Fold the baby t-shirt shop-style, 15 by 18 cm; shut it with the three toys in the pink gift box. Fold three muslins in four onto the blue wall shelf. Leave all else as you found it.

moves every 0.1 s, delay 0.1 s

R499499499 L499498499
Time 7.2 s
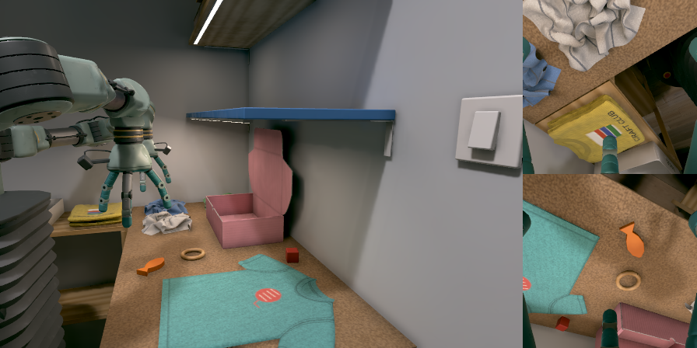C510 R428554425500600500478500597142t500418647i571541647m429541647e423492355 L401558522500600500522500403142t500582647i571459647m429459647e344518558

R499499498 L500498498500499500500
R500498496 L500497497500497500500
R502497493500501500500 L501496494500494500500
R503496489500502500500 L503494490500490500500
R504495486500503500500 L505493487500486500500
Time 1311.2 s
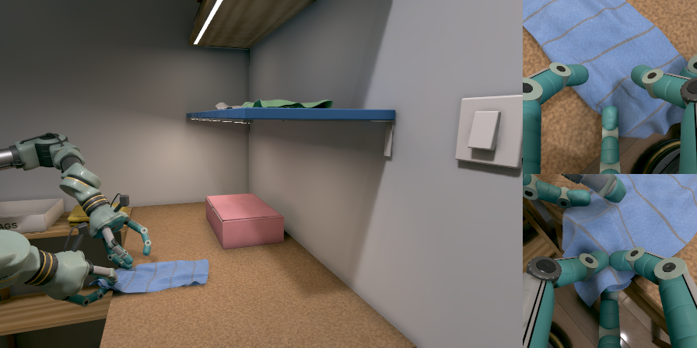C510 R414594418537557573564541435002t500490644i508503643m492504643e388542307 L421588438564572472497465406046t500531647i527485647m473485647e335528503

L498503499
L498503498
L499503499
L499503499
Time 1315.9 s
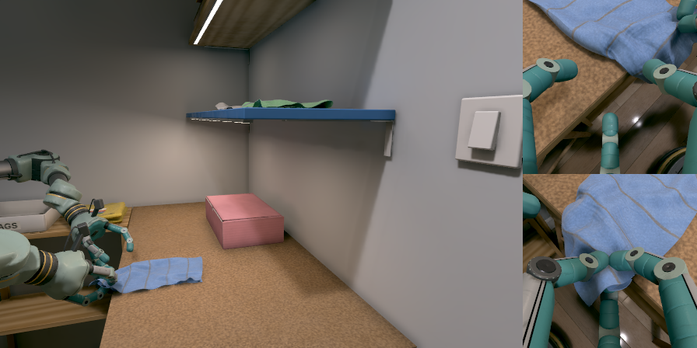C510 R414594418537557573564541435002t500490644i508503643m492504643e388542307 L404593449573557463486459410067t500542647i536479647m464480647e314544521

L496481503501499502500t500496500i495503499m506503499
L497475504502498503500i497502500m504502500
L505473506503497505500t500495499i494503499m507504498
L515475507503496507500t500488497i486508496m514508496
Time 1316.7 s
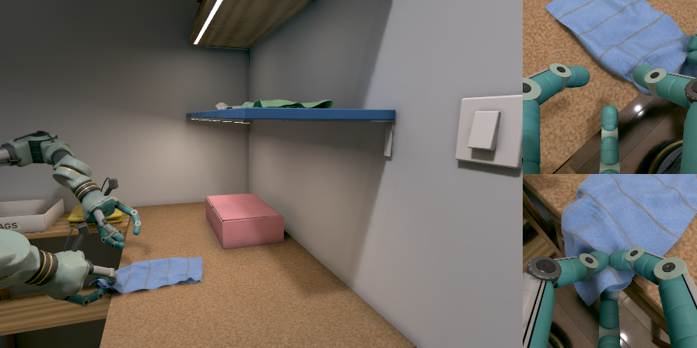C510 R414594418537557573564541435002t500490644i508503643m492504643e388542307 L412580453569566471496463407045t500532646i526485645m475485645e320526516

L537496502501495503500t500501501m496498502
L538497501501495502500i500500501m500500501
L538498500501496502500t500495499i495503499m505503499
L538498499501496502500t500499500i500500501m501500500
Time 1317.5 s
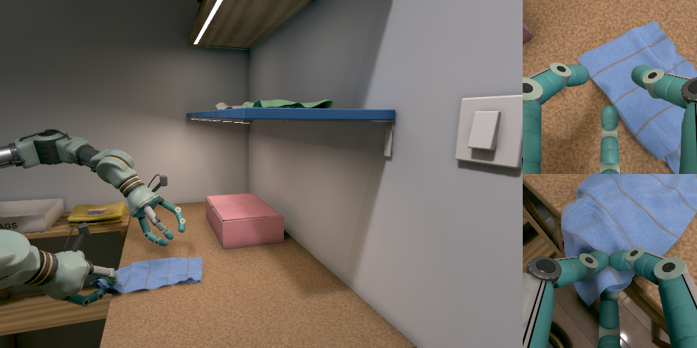C510 R414594418537557573564541435002t500490644i508503643m492504643e388542307 L442579454566573480510465407045t500531647i527485647m474485647e340526497

L532507496501497501500
L528506495500498501500
L520505496
L511503498500499500500
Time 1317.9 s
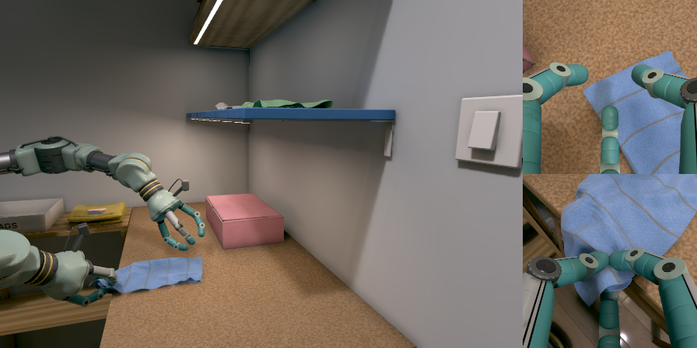C510 R414594418537557573564541435002t500490644i508503643m492504643e388542307 L456582452564575483514466407046t500531647i527485647m474485646e351532482

L504500500
hold
hold
hold
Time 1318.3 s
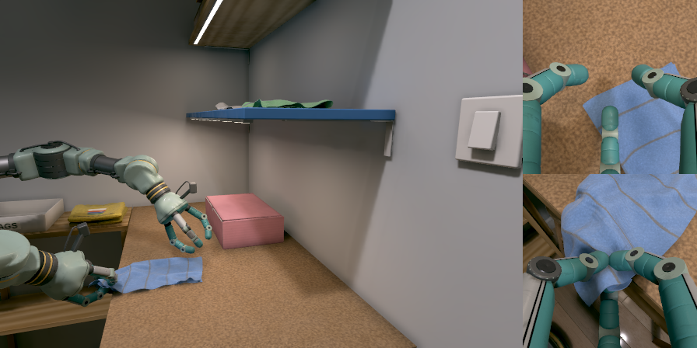C510 R414594418537557573564541435002t500490644i508503643m492504643e388542307 L458583452565574483515466407046t500531647i527485647m474485646e352533480

L498503503
L498506506
L498509508
L498508508
L498505506
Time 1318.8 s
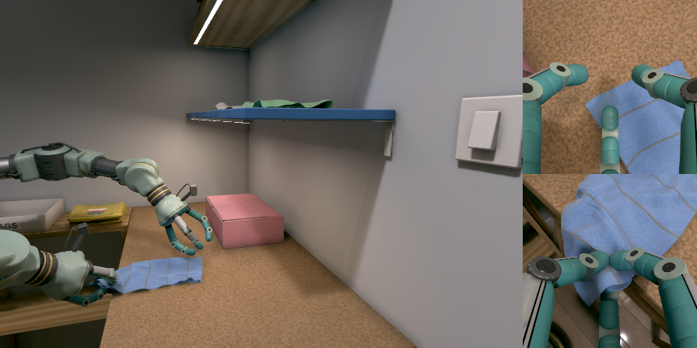C510 R414594418537557573564541435002t500490644i508503643m492504643e388542307 L458585454565574483515467407046t500531647i527485647m474485646e352535481

hold
hold
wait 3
L498500500
L498501500
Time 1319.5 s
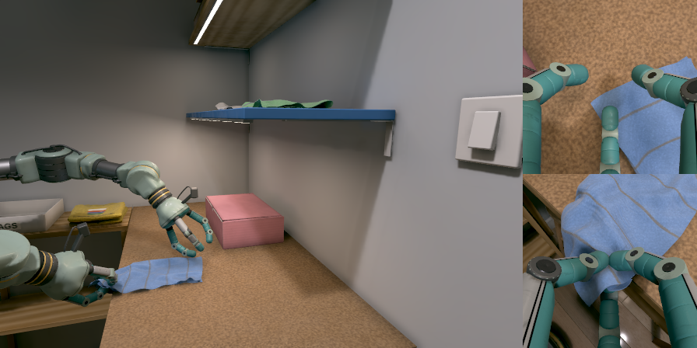C510 R414594418537557573564541435002t500490644i508503643m492504643e388542307 L459587455565574483515466407046t500531647i527485647m474485646e351536481

L498502500
L498502499
L498502500
L498502500
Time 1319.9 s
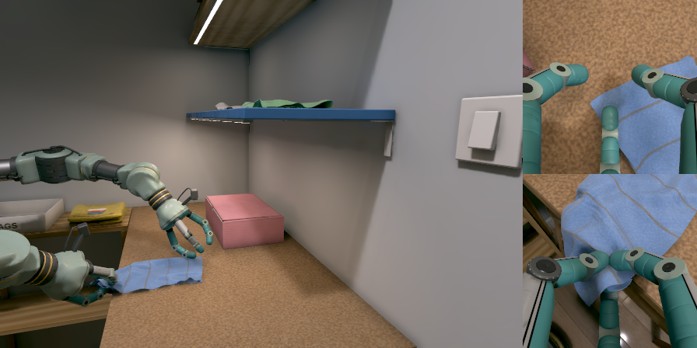C510 R414594418537557573564541435002t500490644i508503643m492504643e388542307 L459589455565574483515466407046t500531647i527485647m474485646e351537481

L498502500
L498502500
L498502500
L498502500
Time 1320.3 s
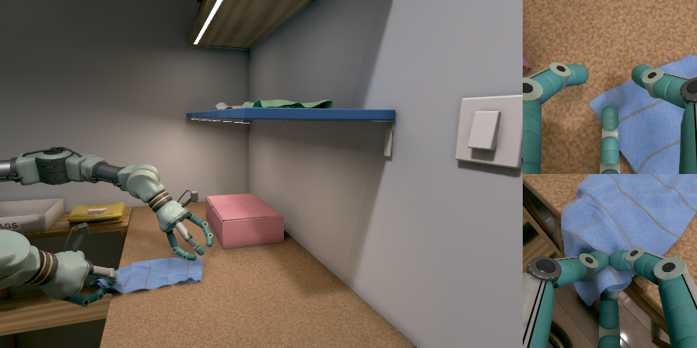C510 R414594418537557573564541435002t500490644i508503643m492504643e388542307 L459590455565574483515466407046t500531647i527485647m474485646e352537481

L498502500
L498502500
hold
L498499500m499499501
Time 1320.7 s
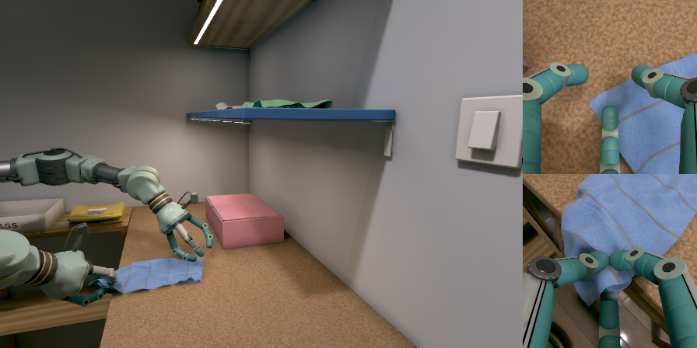C510 R414594418537557573564541435002t500490644i508503643m492504643e388542307 L458591455565574483515466407045t500531647i527485647m475486646e352538481

hold
Lm498498501
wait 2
Lm497498501
hold
R499498500 L499499500
R499497500 L499500500m497498501
R500495500 L501500499m497498501
R501493500 L503501499
R503493501 L505501499
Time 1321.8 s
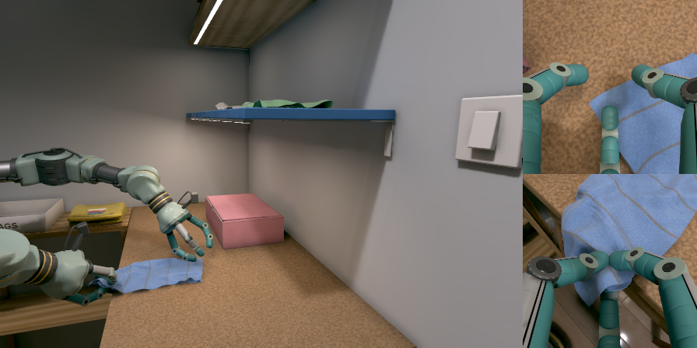C510 R414593418537557573564541435002t500490644i508503643m492504643e388541307 L459590455565575483515467407045t500531647i527485647m474485646e352538480

R504493501 L507501499
R505494501 L509500498m496497501
R506495500 L509501498
R506496500 L509501497
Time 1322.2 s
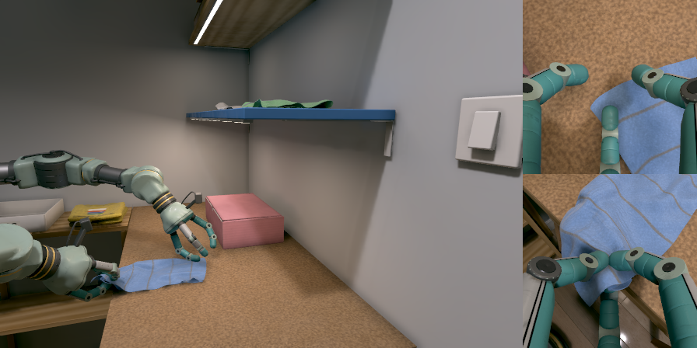C510 R416591418537557573564541435002t500490644i508503643m492504643e388540307 L462591455564575483515467407046t500531647i527485647m474485646e354540476

R505496500 L508501498
R504496501 L508501498m497497502
R504497501 L507501498
R504498501 L506501498
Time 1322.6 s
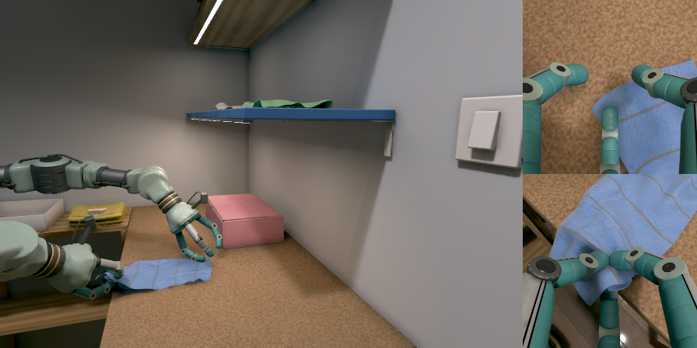C510 R418590418537557573564541435002t500490644i508503643m492504643e388538307 L465590454564575483515467407046t500531647i527485647m473485646e357542468

R503498501 L503501498
hold
Lm497498501e503506485
hold
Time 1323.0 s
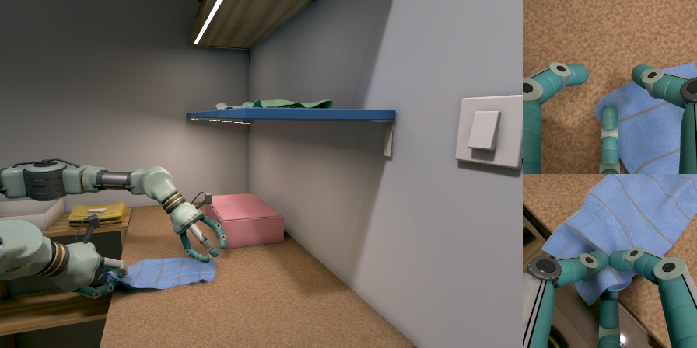C510 R420590418537557573564541435002t500490644i508503643m492504643e388538308 L468590454564575483515467407046t500531647i527485647m473484647e359544458

hold
R499499500
hold
L497499500
L497495500500500499500m497499501
L496488500m497499500
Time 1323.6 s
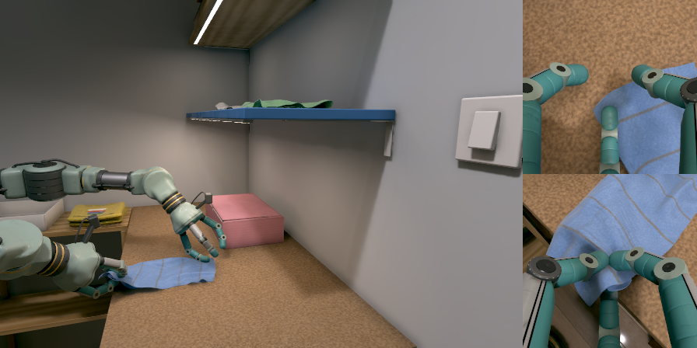C510 R420590418537557573564541435002t500490644i508503643m492504643e388538307 L468590454564575484515467407046t500531647i527485647m473484647e359544458

L494479501
L487474502500500498500m501501499
L480475501m502501500
L472482501m503501500
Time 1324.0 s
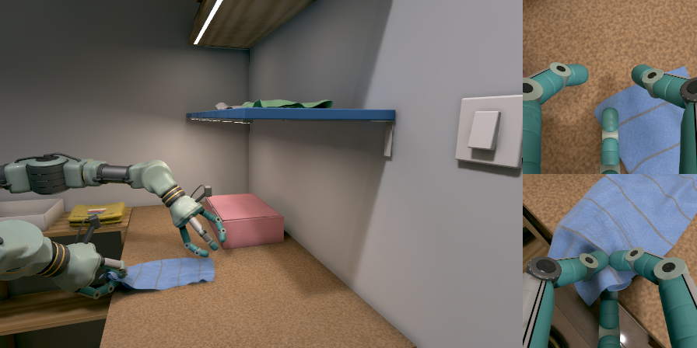C510 R420590418537557573564541435002t500490644i508503643m492504643e388538307 L467584454565574484515467407048t500531647i527485647m471484647e357539465

L467489496
L462494493
L459496491499500500500
L458497490
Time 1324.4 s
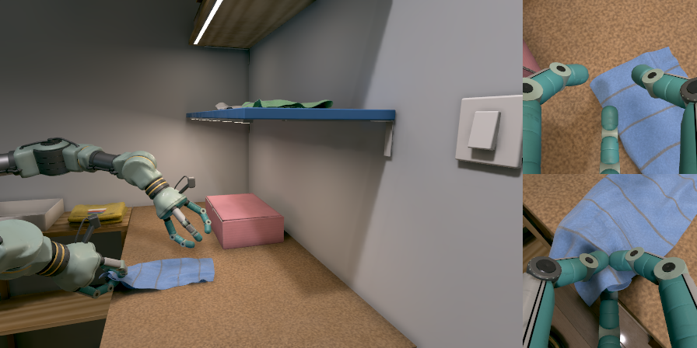C510 R420590418537557573564541435002t500490644i508503643m492504643e388538307 L454579453566573484514467407046t500531647i527485647m474484647e347528487

L459498490499500499500
L460499489
L461500487499501499500
L462500484
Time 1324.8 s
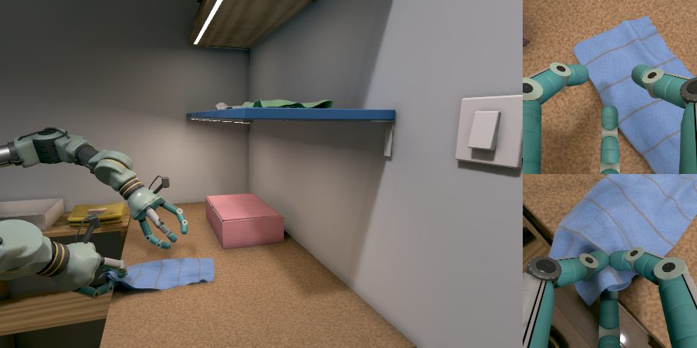C510 R420590418537557573564541435002t500490644i508503643m492504643e388538307 L441579450567572484514466407046t500531647i527485647m474485647e341523495

L464501482
L468502482500500500500
L475504484
L482506488
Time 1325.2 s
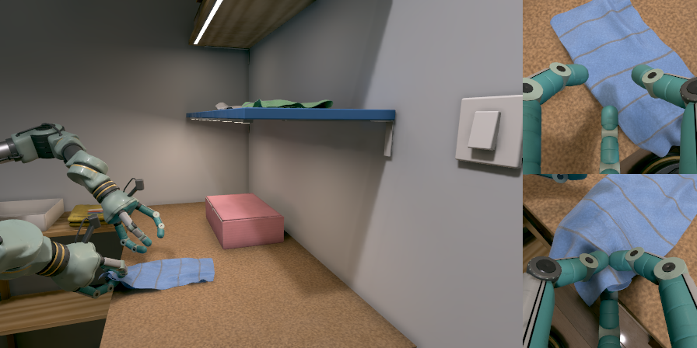C510 R420590418537557573564541435002t500490644i508503643m492504643e388538307 L428580444568572483513465407046t500531647i527485647m474485647e336521500

L489508492
L494507495
hold
hold
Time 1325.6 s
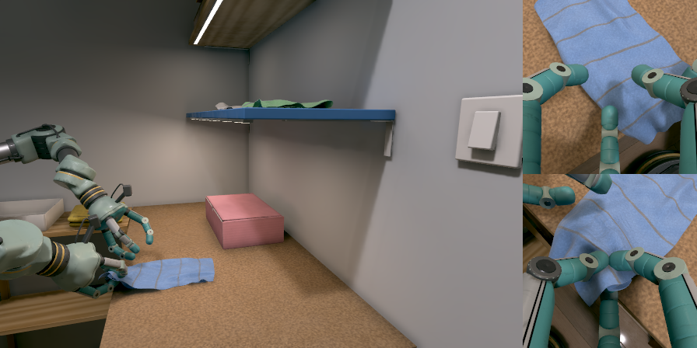C510 R420590418537557573564541435002t500490644i508503643m492504643e388538307 L423583440568572483513465407046t500531647i527485647m474485647e336522500

hold
L497503499
L495507497
L494510496
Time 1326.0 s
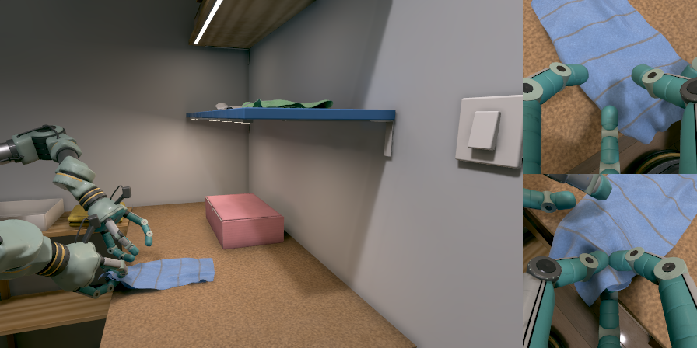C510 R420590418537557573564541435002t500490644i508503643m492504643e388538307 L423584440568572483513466407046t500531647i527485647m474485647e337522500

L495508497
L496505498e502503499
Le501501499
hold
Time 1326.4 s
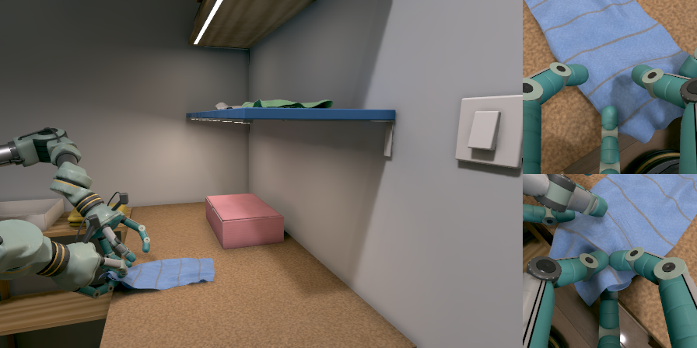C510 R420590418537557573564541435002t500490644i508503643m492504643e388538307 L421587439568572483513465407046t500531647i527485647m474485647e337524500

L499499500
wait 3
L499500500
L499501500
L499502500
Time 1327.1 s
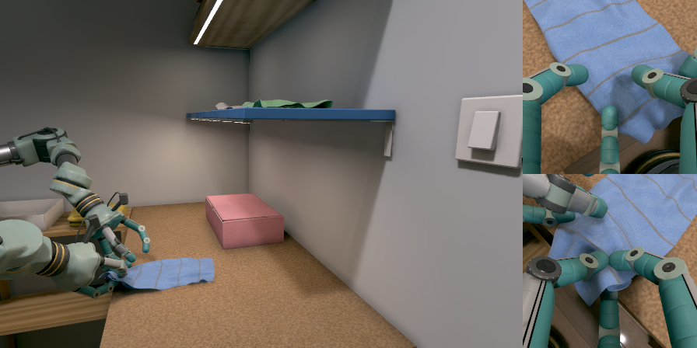C510 R420590418537557573564541435002t500490644i508503643m492504643e388538307 L421587439568572483513466407046t500531647i527485647m474485647e337524500

L499502500
L499503500
L499503500
L498503500
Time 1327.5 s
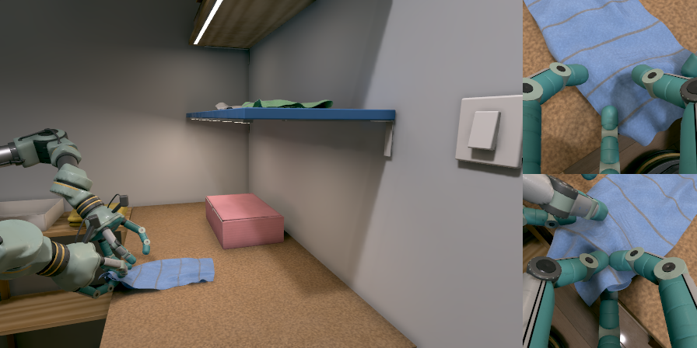C510 R420590418537557573564541435002t500490644i508503643m492504643e388538307 L421589439568572483513466407046t500531647i527485647m474485647e338525500

L498502500
L499502500
L499502500
L499502500
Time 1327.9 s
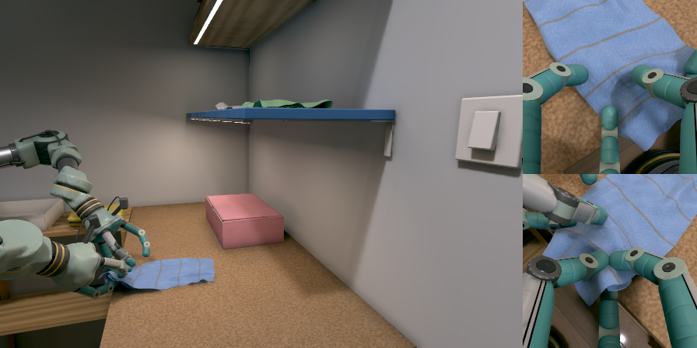C510 R420590418537557573564541435002t500490644i508503643m492504643e388538307 L421590439568572483513466407046t500531647i527485647m474485647e338526500

L499502500m499500500
L499503500
L499499500
Lm497498500
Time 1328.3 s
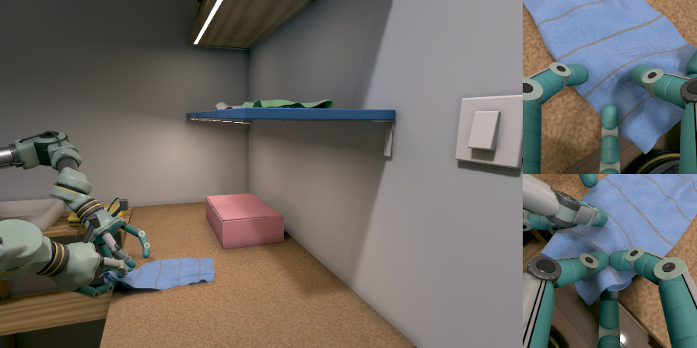C510 R420590418537557573564541435002t500490644i508503643m492504643e388538307 L421591439568572483513466407044t500531647i527485647m476486646e338527500

Lm496498501
hold
Lm496498501
hold
Lm496498501
hold
L499500501499502500500m495498501
L499500502499503500500
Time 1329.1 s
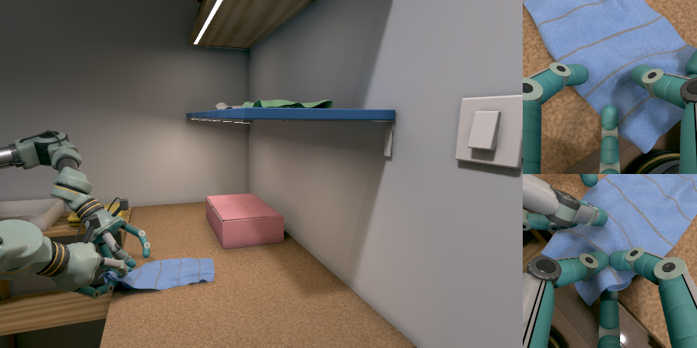C510 R420590418537557573564541435002t500490644i508503643m492504643e388538307 L421590439568572483513466407045t500531647i527485647m475485646e338526500

L498500503499505500500
L498500504499506500500m495497501
L498500504499506500500m495496501
L498500505500506500500
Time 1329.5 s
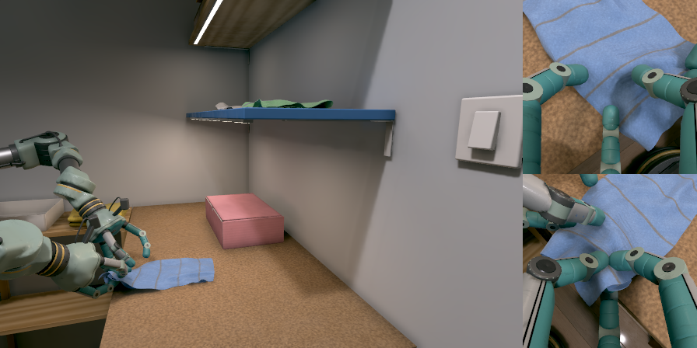C510 R420590418537557573564541435002t500490644i508503643m492504643e388538307 L421590439566572478508464407045t500531647i527485647m474487646e336527502

L498500505500506500500m495495501
L498500505500506500500m495494501
L498500505500506499500
L498500506501506499500m496493502
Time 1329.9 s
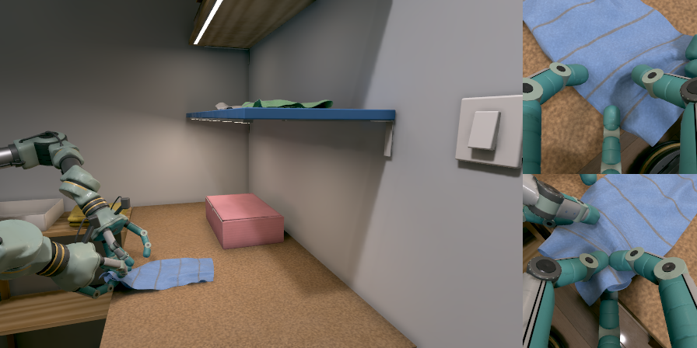C510 R420590418537557573564541435002t500490644i508503643m492504643e388538307 L420590440564572472500464407045t500531647i527485647m473487646e334527504

L498500507501506499500
L498500505501505500500m496492502
L499501504
L499501502500502500500
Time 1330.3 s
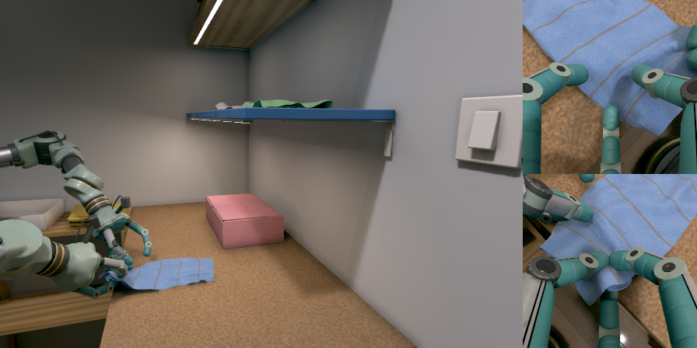C510 R420590418537557573564541435002t500490644i508503643m492504643e388538308 L420590442562572468494465407046t500531647i527485647m474486647e333527505

L499501502500501499500
hold
Lm495492502
hold
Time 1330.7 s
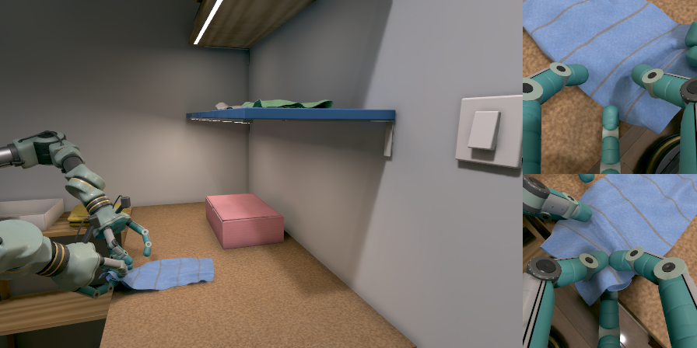C510 R420590418537557573564541435002t500490644i508503643m492504643e388538308 L420590442562571468492464407045t500531647i527485647m474486647e333527506

L499499502501500500500m495492501
L499495502
L499489501m495492501
L499481501
L496478505498498499500t500501500i501499500m499501500
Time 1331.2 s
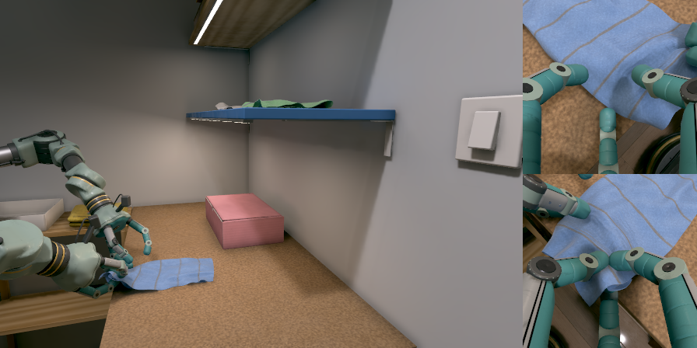C510 R420590418537557573564541435002t500490644i508503643m492504643e388538308 L420589443562572468493465407049t500531647i527485647m471479647e332526506

L491480512495496498500m501505499
L484488518492494497500t500503499i503498499m501504499
L479494520491494497500m501503499e474509524
L476499518491494497500t500504500i504498500m498500500
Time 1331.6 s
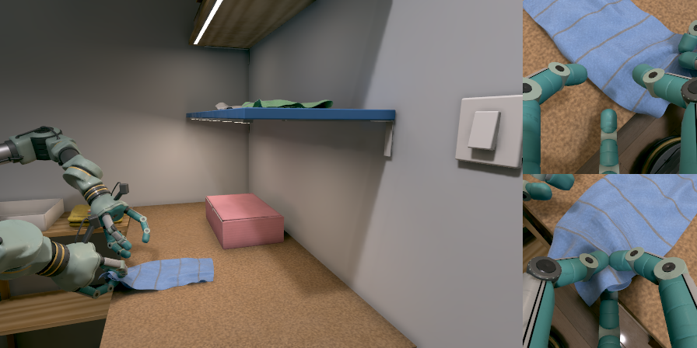C510 R420590418537557573564541435002t500490644i508503643m492504643e388538307 L417582446565569467496460408051t500532647i528484647m470482647e327524510

L476502514491494497500
L477509508490494497500t500505500i504498500m496498500
L480518504488493498500
L486523501489493499500t500504500i503498500m497498500
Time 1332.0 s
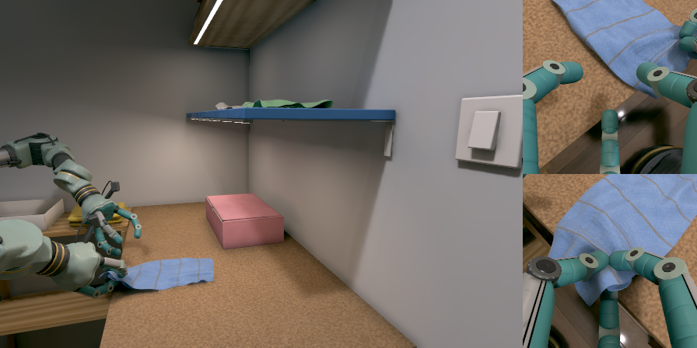C510 R420590418537557573564541435002t500490644i508503643m492504643e388538307 L409583452570562465501449414057t500537647i532482647m468482647e316531519

L495524498491494500500
L501520496494496501500i502499500m498499500
L503515496496497502500t500501500
L503508498
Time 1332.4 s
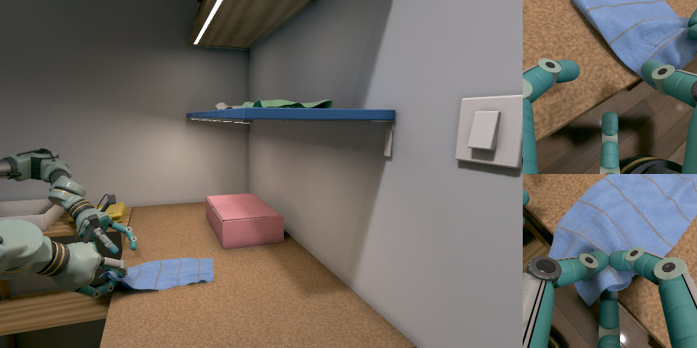C510 R420590418537557573564541435002t500490644i508503643m492504643e388538307 L406593452573557463508438422065t500540647i535480647m465480647e314545522

hold
L500499499
hold
hold
hold
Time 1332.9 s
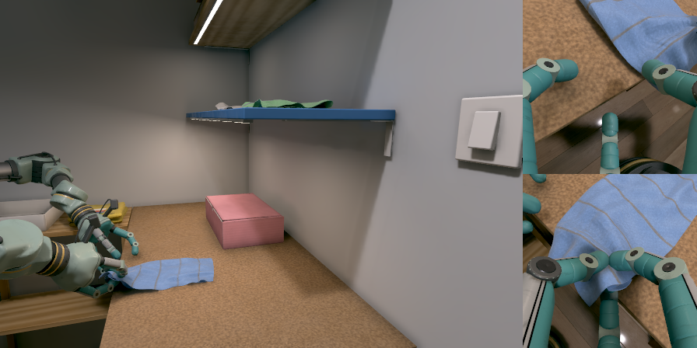C510 R420590418537557573564541435002t500490644i508503643m492504643e388538307 L407595451573558463510438423066t500541647i535480646m465480647e314545521

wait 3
L499499499499500499500
Lt500502500i502499500m498499500
L500499499497500497500
L500498500495499496500t500504500i503498500m497498500
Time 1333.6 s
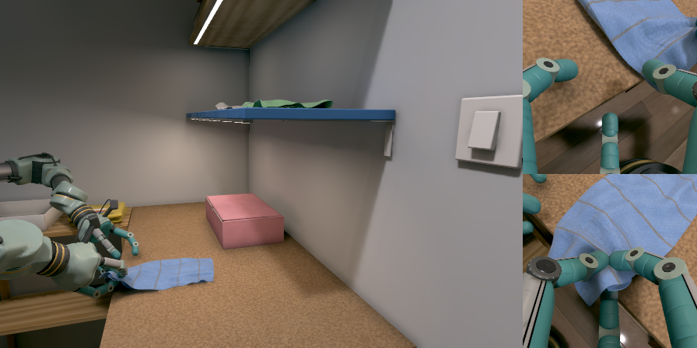C510 R420590418537557573564541435002t500490644i508503643m492504643e388538307 L407594451573557462509437423067t500542647i536479646m464479647e314546521

L500499500494499495500i503498500m497498500
L501499500493499495500t500504500i503498500m497498500
L501499499493499495500t500503500i503498500m497498500
L501498499493499495500t500504500i504498500m496498500
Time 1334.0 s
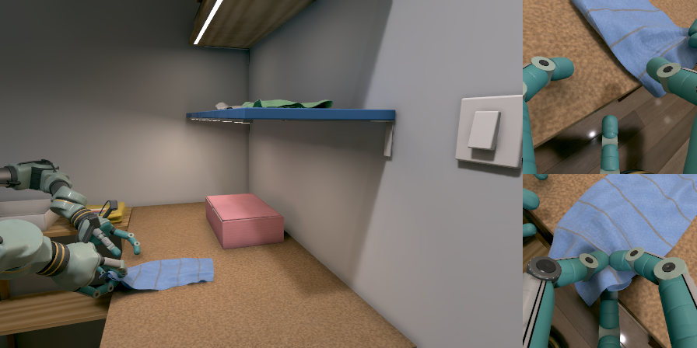C510 R420590418537557573564541435002t500490644i508503643m492504643e388538307 L408594451577549459506430429075t500546647i539477646m461477647e312552522

L502498498494499495500t500504500i504498500m496498500
L503498497494498495500i503498500
L503498495494498496500t500504500i504497500m496498500e498525496
L504498493494498496500t500504500e499527494
